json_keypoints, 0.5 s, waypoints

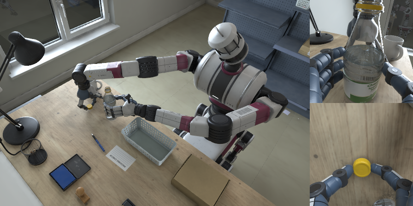R 650 -519 27, 0 0 -100, -100 0 0, 24, tips 0 -21 144, 23 95 136, 0 21 146, -23 95 136. L 601 -385 114, 34 -93 -12, -94 -34 0, 59, tips 0 41 145, 23 -34 147, 0 -35 147, -23 -37 146. Camera 1063 276 979, -53 -42 -74, -66 75 4
{"right": {"points": [649.5, -518.4, 147.4, 671.8, -518.6, 27.4, 627.3, -518.6, 27.4], "thumb": [0.0, -21.3, 144.2], "index": [23.0, 94.6, 136.0], "middle": [0.0, 20.9, 145.8], "ring": [-23.0, 94.6, 136.0]}, "left": {"points": [560.4, -272.9, 128.8, 564.1, -398.4, 114.1, 638.4, -371.2, 114.2], "thumb": [0.0, 41.3, 144.8], "index": [23.0, -34.5, 146.9], "middle": [0.0, -35.5, 147.0], "ring": [-23.0, -37.0, 146.5]}}

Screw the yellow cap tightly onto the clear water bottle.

{"right": {"points": [639.9, -493.4, 251.1, 654.7, -493.7, 131.1, 625.1, -493.7, 131.1], "thumb": [0.0, 1.5, 134.1], "index": [23.0, 85.0, 141.8], "middle": [0.0, -13.4, 128.5], "ring": [-23.0, 85.0, 141.8]}, "left": {"points": [559.9, -272.9, 128.9, 573.5, -394.8, 114.2, 628.1, -374.8, 114.3], "thumb": [0.0, 14.4, 138.9], "index": [23.0, -20.5, 144.0], "middle": [0.0, -21.4, 144.0], "ring": [-23.0, -21.9, 143.8]}}
